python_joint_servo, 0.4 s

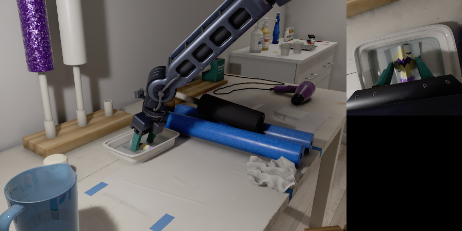R joints -24 58 29 86 125 -26 -140, 803 535 18, 28 26 -92, 68 -73 0, 57. Camera -100 561 456, 93 -13 -36, -13 -99 0
arm.servo_j([-0.427, 1.004, 0.501, 1.499, 2.185, -0.460, -2.437])
arm.gripper.move(0.057)

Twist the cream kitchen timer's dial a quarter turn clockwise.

arm.servo_j([-0.397, 0.942, 0.568, 1.490, 2.267, -0.562, -2.517])
arm.gripper.move(0.061)
